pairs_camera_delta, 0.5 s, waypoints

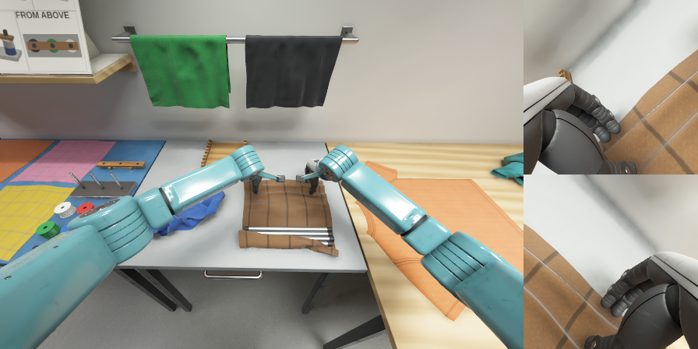R 166 36 692, 0 70 71, 1 -71 70, 34, tips 15 22 124, 21 72 125, 4 72 125. L -20 36 693, 0 70 71, -1 71 -70, 34, tips 15 -22 124, 21 -72 125, 4 -72 125. Base. Head 0 45. Camera 1290, 0 -71 -71

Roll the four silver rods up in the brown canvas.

R: position x=+0 y=+3 z=+6 rotation rx=+0.0 ry=+0.5 rz=+0.0 grip=-7 thumb thumb_x=+0 thumb_y=+6 thumb_z=-1 index index_x=+0 index_y=-4 index_z=-1 middle middle_x=+0 middle_y=-1 middle_z=+0 | L: position x=+0 y=+3 z=+6 rotation rx=-0.2 ry=+0.0 rz=+0.4 grip=-6 thumb thumb_x=+1 thumb_y=-5 thumb_z=+0 index index_x=+0 index_y=+4 index_z=+0 middle middle_x=+0 middle_y=+2 middle_z=+0 | head pan=+0.1 tilt=+0.0
